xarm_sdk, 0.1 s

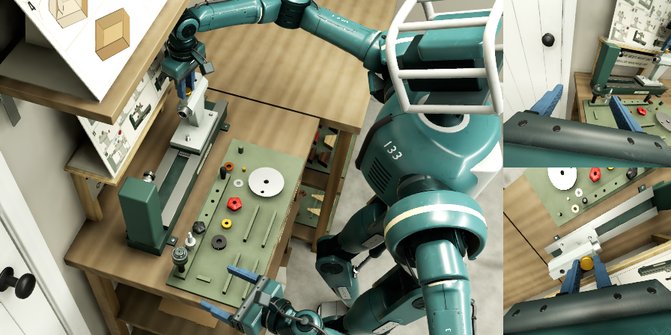R 561 -228 269, 0 0 -100, 52 85 0, 23. L 445 257 196, 83 -49 -26, -51 -86 -1, 86. Base. Camera 406 776 1324, -1 -59 -80, -100 -3 4
right.set_servo_cartesian([560.5, -228.3, 268.6, -180.0, 0.1, 148.4])
right.set_gripper_position(182)
left.set_servo_cartesian([445.2, 256.9, 196.3, -176.9, -74.8, -33.7])
left.set_gripper_position(664)
base.move(0.0, 0.0, 0.0)

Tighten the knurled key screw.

right.set_servo_cartesian([559.7, -227.7, 268.7, -180.0, 0.1, 121.2])
right.set_gripper_position(121)
left.set_servo_cartesian([445.0, 257.1, 196.4, -176.9, -74.8, -33.8])
